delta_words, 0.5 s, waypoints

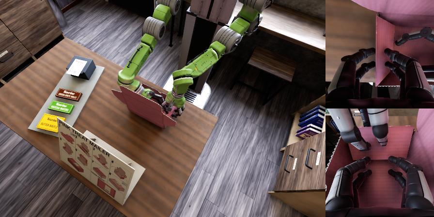R 12 846 423, 70 61 -37, -48 0 -88, 39, tips 18 -28 147, 18 28 146, -18 29 147, -18 -28 147. L 72 813 400, -11 99 -12, -88 -4 48, 18, tips 18 17 145, 18 -17 145, -18 -17 144, -18 22 145. Base. Camera 880, 3 89 46, 100 -3 0

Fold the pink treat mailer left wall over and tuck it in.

R right 1 near 1 tipleft 1 open 1t500499500i500500500m500500500r500500500 L right 0 tipaway 0 close 18t500491497i500514495m500514495r500484495 B500500500
